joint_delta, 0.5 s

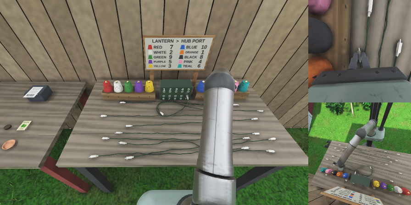R joints 10 59 -21 70 14 39 53, 683 -291 19, 18 -23 -96, -98 -16 -14, 12. Torso joints 491. Base. Head 0 46. Camera 13 150 704, 70 0 -72, 0 -100 0

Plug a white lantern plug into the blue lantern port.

R498471498519496509491489 B500500500
